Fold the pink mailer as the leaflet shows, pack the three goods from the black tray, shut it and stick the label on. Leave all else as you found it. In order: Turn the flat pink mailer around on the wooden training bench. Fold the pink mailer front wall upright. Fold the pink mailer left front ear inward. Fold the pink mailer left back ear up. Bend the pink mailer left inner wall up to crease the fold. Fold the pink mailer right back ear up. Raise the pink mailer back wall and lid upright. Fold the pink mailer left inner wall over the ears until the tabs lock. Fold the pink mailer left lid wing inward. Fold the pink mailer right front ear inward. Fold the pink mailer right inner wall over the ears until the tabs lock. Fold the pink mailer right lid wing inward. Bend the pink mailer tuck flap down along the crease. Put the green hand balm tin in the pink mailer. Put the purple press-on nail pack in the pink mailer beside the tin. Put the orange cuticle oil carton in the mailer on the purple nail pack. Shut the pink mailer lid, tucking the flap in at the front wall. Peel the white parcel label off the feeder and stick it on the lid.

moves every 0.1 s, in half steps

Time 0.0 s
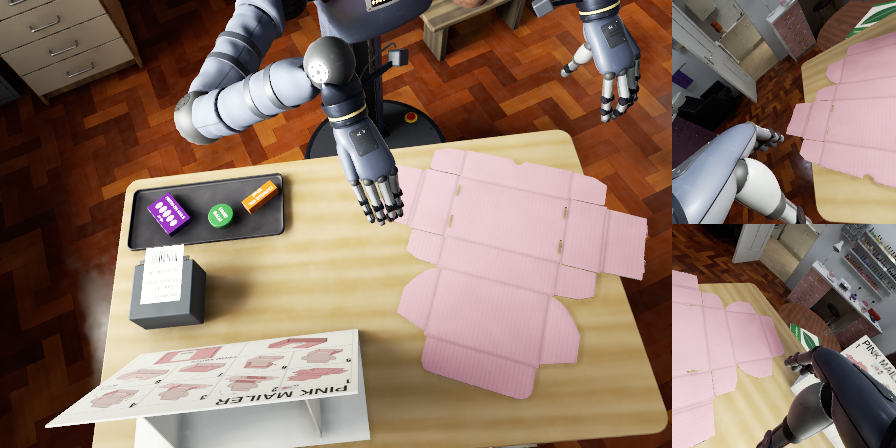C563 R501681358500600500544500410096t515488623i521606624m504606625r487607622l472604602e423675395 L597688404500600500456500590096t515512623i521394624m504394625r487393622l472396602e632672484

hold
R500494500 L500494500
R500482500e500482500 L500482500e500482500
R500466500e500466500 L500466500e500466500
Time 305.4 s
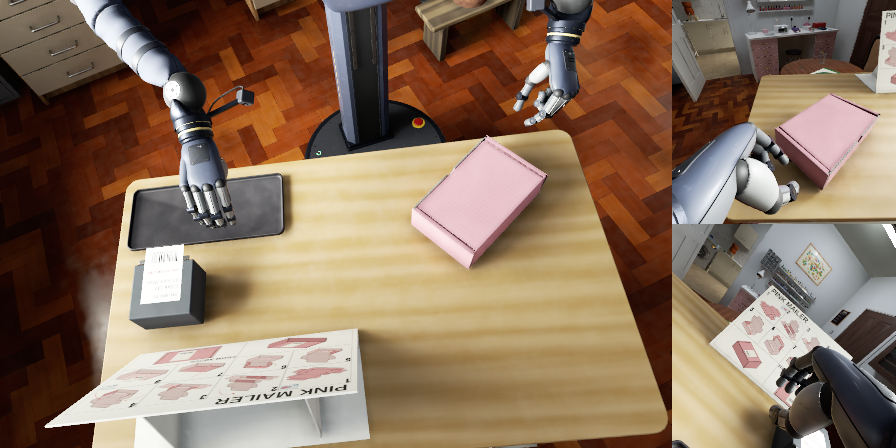C563 R430695355509588453522452415024t515527624i521566626m504566625r487567621l473569609e370649460 L575707410448583480464500593013t515473624i515433626m506457574r490460566l479461560e624698509

R402494474490516494500
R403494473490514494500
R402498474491514496500
R402496474489514497500
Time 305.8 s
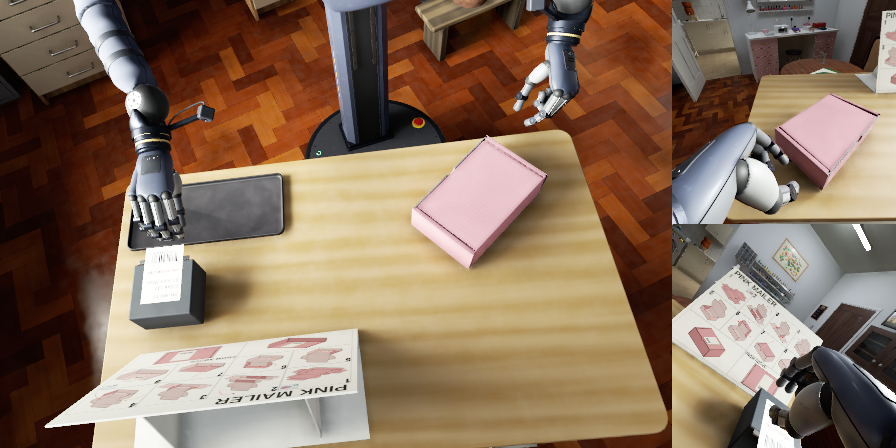C563 R408693349506584446510445417024t515527624i521566626m504566625r487567621l473569609e368650466 L575707410448583480464500593013t515473624i515433626m506457574r490460566l479461560e625698509

R409494474490512499500
R444496484495508499500
hold
R500498500
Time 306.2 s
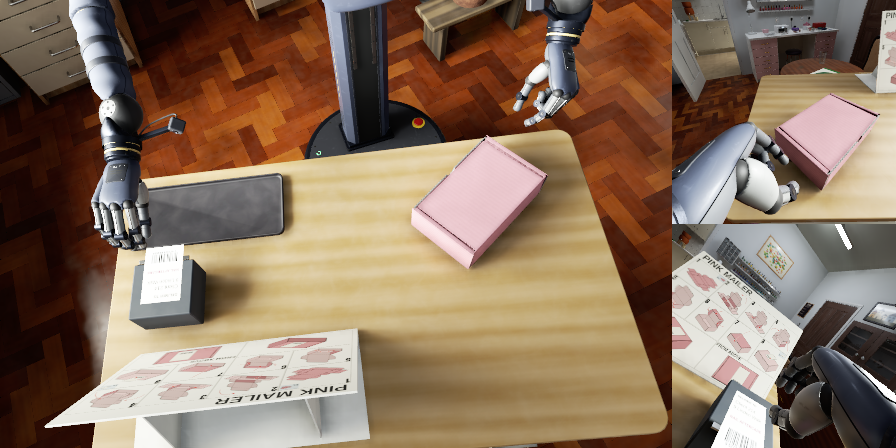C563 R395693345504581442504441419024t515527624i521566626m504566625r487567621l473569609e368650467 L575707410448583480464500593013t515473624i515433626m506457574r490460566l479461560e625698509

hold
hold
hold
hold
hold
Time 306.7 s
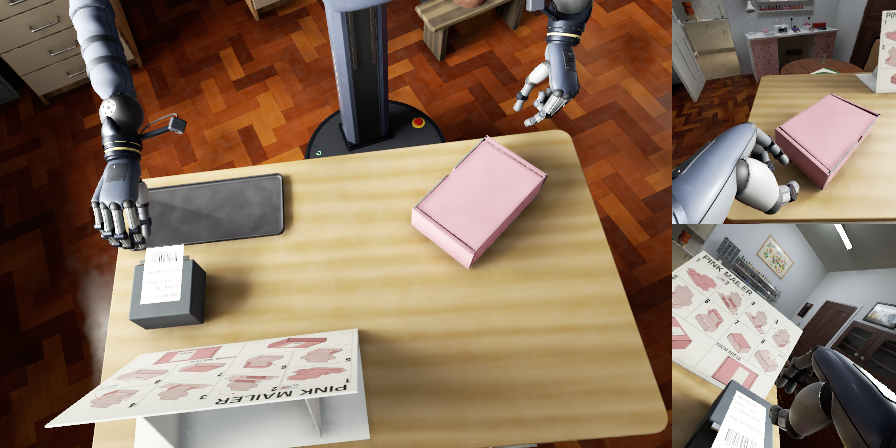C563 R396693346504581442504441419024t515527624i521566626m504566625r487567621l473569609e368650468 L575707410448583480464500593013t515473624i515433626m506457574r490460566l479461560e625698509

hold
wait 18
R497514511491502501500
R495530524481502499500
R497534527477500500500
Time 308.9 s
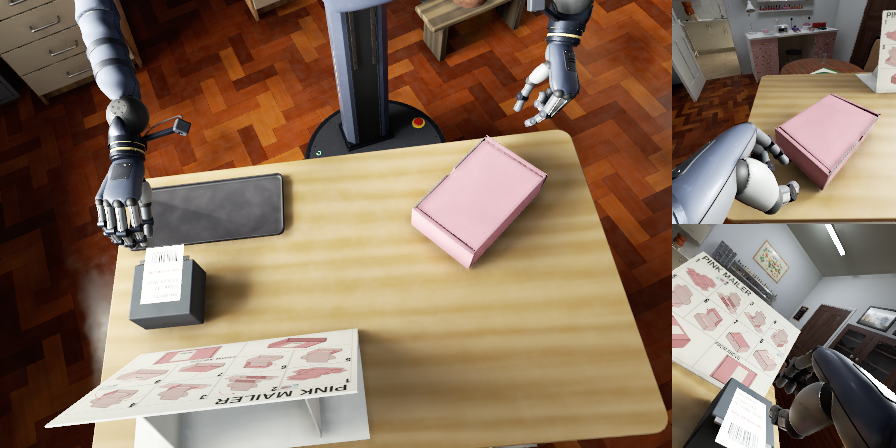C563 R395695348503577436504436423024t515527624i521566626m504566625r487567621l473569609e368655471 L575707410448583480464500593013t515473624i515433626m506457574r490460566l479461560e625698509

R499536526478498499500e510586545
R502538524478498499500e518590543
R502538520483498498500e519576533
R496538514488502500500e503514510
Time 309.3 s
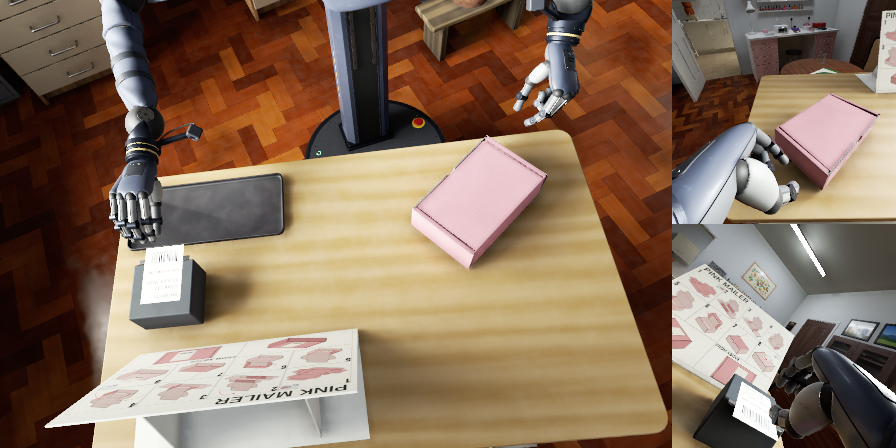C563 R395703352504566425504425434024t515527624i521566626m504566625r487567621l473569609e371673480 L575707410448583480464500593013t515473624i515433626m506457574r490460566l479461560e625698509

R496536514489502502500e486446476
R502532515488498500500e482414453
R505532513487496498500e489424442
R506530506490498499500e499446434
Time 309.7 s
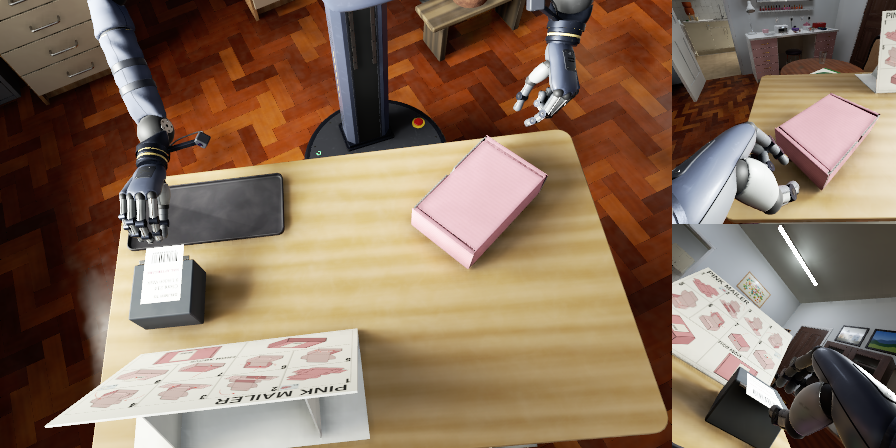C563 R395710355504559420504420441024t515527624i521566626m504566625r487567621l473569609e369660471 L575707410448583480464500593013t515473624i515433626m506457574r490460566l479461560e625698510

R502528492495500499500e505462430
R502522476e510476434
R502512468e511486443
R502506471501500502500t500504501i500494500m500495500r500495500l500495500e510490457
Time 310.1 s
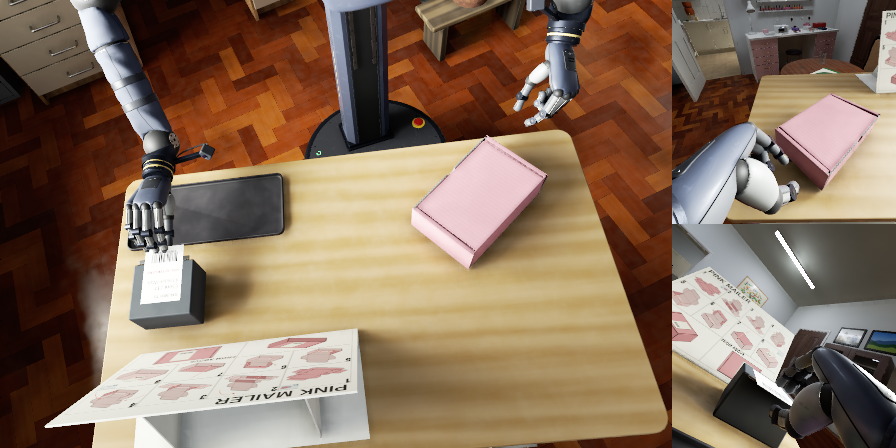C563 R395715351505557418503418443024t515527624i521566626m504566625r487567621l473569609e370653457 L575707410448583480464500593013t515473624i515433626m506457574r490460566l479461560e625698509

R500502484
Rt500504500i500494500m500494500l500495500
Rt500506500i500494500m500494500r500495500l500495500
Rt500506500i500494500m500494500r500495500l500495500
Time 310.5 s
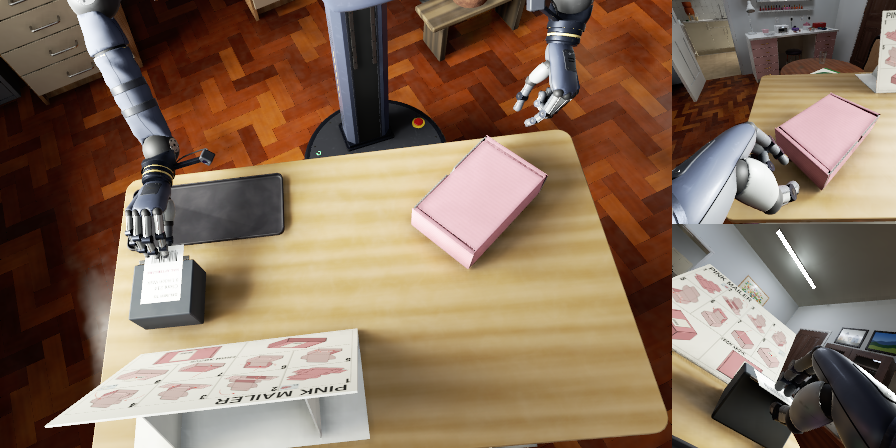C563 R395715349505557418504418443013t515532625i521560626m504560626r487561621l473563609e371653455 L575707410448583480464500593013t515473624i515433626m506457574r490460566l479461560e625698510

Ri500494500m500494500r500495500l500495500
Rt500505500i500493500m500494500r500495500l500495500
Rt500506500i500498500m500499500r500495500l500495500
Rt500508497i499495498m500497498r500492500l500492500
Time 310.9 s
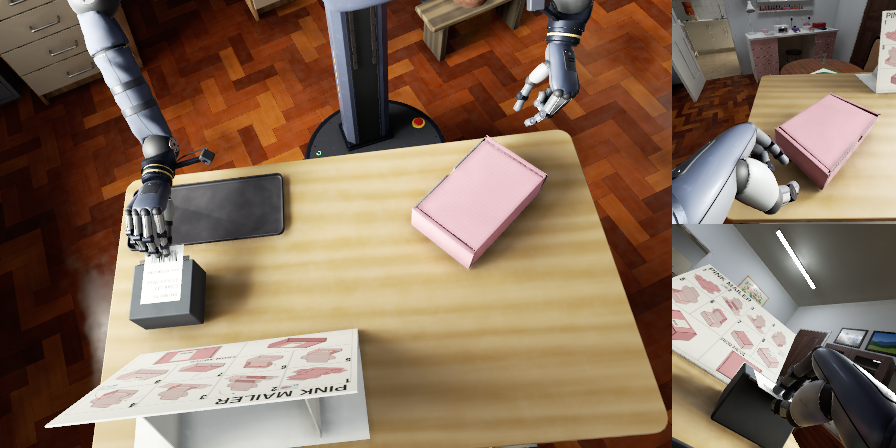C563 R395715349505557418504418443004t515536625i521554627m504555627r487555622l472557609e371653455 L575707410448583480464500593013t515473624i515433626m506457574r490460566l479461560e624698509

Rt502519492i499490495m501495496l500494500
Rt503527487i499486493m501492496
Rt503527487i499485492r501495498
Rt503524489i498483492m500492497r502493497l500499500
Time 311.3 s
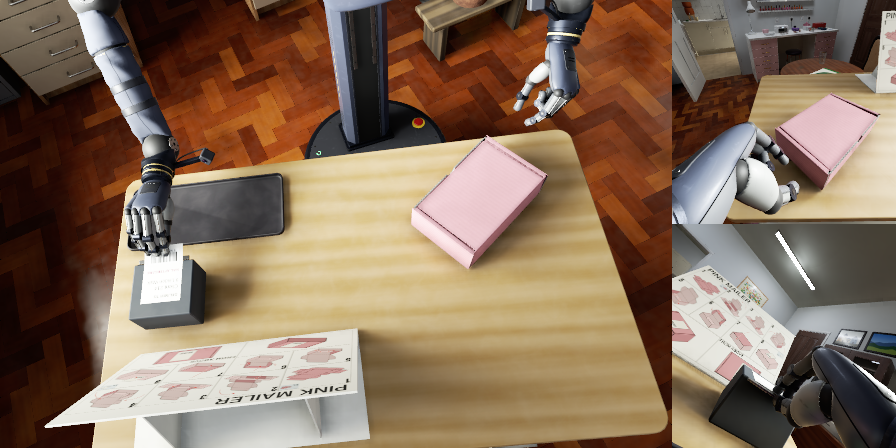C563 R395714349504557418504418444000t515541623i522553626m505554625r486552622l472551609e371653455 L575707410448583480464500593013t515473624i515433626m506457574r490460566l479461560e624698509

hold
hold
hold
hold
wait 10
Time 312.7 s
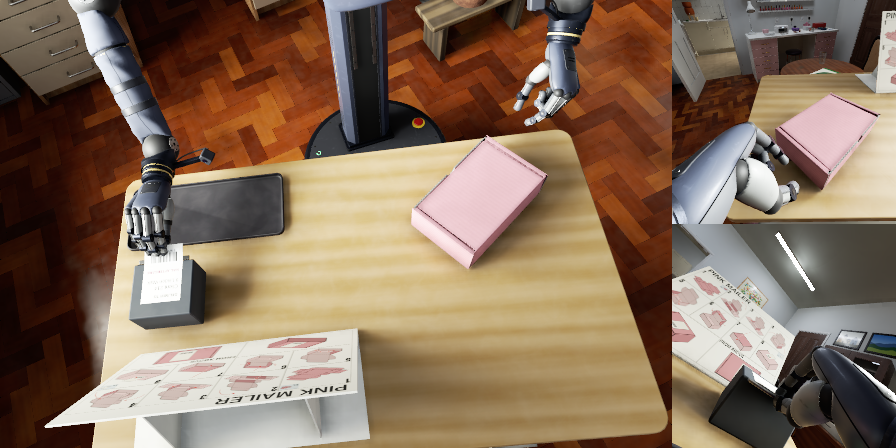C563 R396714349504556417504417444000t515541623i517552625m504553625r487551622l472550609e371653455 L575707410448583480464500593013t515473624i515433626m506457574r490460566l479461560e624698509

R499488498
R499464494e489500532
R499450491e490496534
R501448490t502522490i503484492e493496527
